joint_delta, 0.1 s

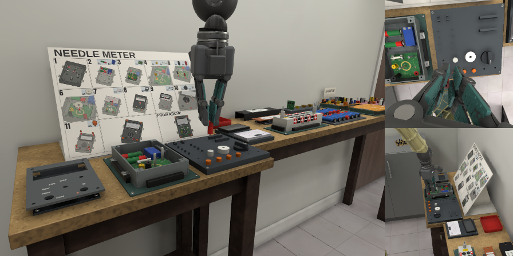R joints 157 13 10 129 -37 -32 75, 578 -217 107, 6 -5 -100, -64 -77 0, 10. Torso joints 537. Camera 268 216 219, 61 -75 -26, -77 -64 2

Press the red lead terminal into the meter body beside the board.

R468464544473524506528490
